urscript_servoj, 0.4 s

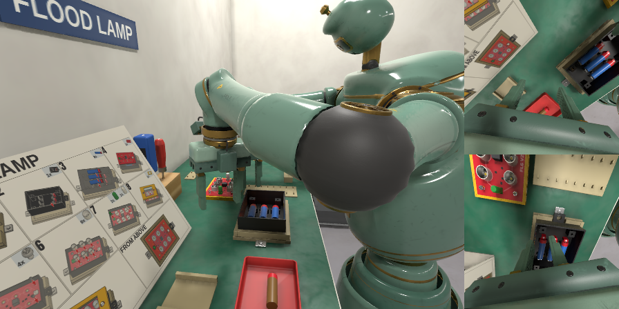R joints 103 2 -84 98 -132 119 -56, 434 65 868, -1 1 -100, -93 -36 0, 30. L joints 109 60 -82 120 133 -116 42, 478 254 906, 6 -4 -100, -84 -54 -2, 64. Torso joints 181. Base. Camera 365 729 1137, 17 -95 -27, -99 -17 -3
servoj([1.8018, 0.0356, -1.4589, 1.7053, -2.3042, 2.0710, -0.9764]) # right
rq_move(186) # right
servoj([1.9049, 1.0457, -1.4370, 2.0963, 2.3267, -2.0207, 0.7250]) # left
rq_move(108) # left
set_torso([0.181])
set_base([0.000, 0.000, 0.0000])

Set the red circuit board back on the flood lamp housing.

servoj([1.8526, 0.1626, -1.5060, 1.7191, -2.2149, 1.9944, -1.3474]) # right
servoj([1.9868, 0.8064, -1.4917, 1.8813, 2.2976, -1.9865, 1.0260]) # left
set_base([0.000, 0.000, 0.0001])
